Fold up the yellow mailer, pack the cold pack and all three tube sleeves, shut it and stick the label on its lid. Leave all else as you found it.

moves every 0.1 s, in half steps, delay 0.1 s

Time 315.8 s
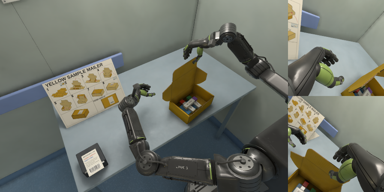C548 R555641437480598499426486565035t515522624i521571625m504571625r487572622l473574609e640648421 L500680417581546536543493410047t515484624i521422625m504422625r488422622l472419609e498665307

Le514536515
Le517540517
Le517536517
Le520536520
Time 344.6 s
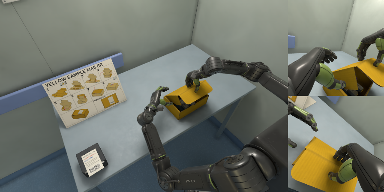C548 R561678420506599490451512586043t514517625i521575625m504575625r488576621l472578609e640653420 L526685410577547543524542412072t515497625i521410626m504410626r487409622l472407608e520702304

hold
Rt501503499
Rt501504499
R505500496 B501500500
R507500493 B504500500
R511500488 B507500500
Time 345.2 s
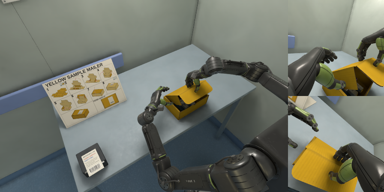C548 R561678419506599490451512586041t515519624i521575625m504575625r488576621l472578609e640653421 L526685410577547543524542412072t515497625i521410626m504410626r487409622l472407608e520703304

R513500485t501502500 B510501500
R516500482 B512501500
R516500477 B513501500
R517500476t501503500 B514501500
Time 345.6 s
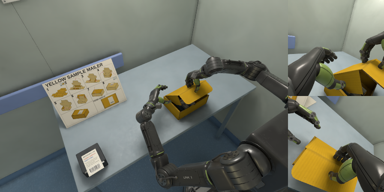C548 R561678419506599490451512586042t515518624i521575625m504575625r488576621l472578609e639654425 L523685415577547543524542412072t515497625i521410626m504410626r487409622l472407608e517702308

R517500476 B514501500
R515500479 B513500500
R514500483 B511500500
R512498487t502504500 B508501500
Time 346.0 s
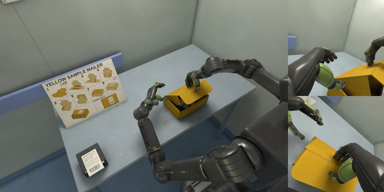C548 R561678420505599489451512586042t515518624i521575625m504575625r488576621l472578609e636655430 L520685419577547543524542412072t515497625i521410626m504410626r487409622l472407608e514703313

R510498490 B505501500
hold
hold
Rt501503500
